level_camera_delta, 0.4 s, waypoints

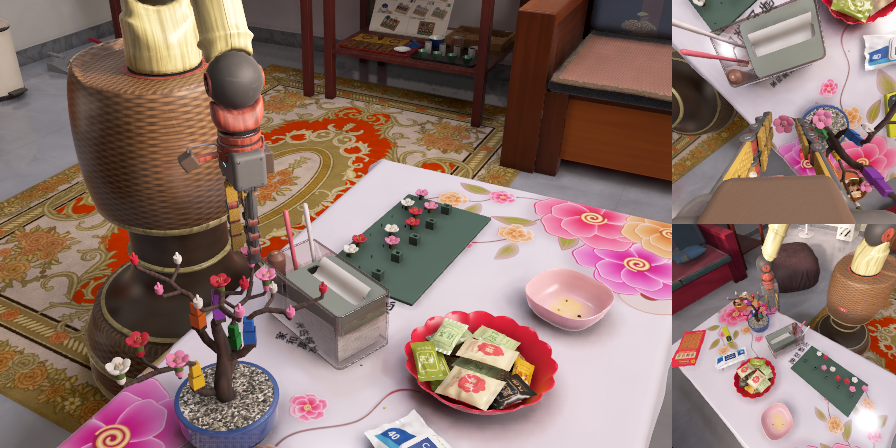R -148 617 972, 0 100 1, 41 1 -91, 37. Base. Camera 855, -1 51 86, 100 1 0

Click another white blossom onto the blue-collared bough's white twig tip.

R500493501500500500502 B500500500
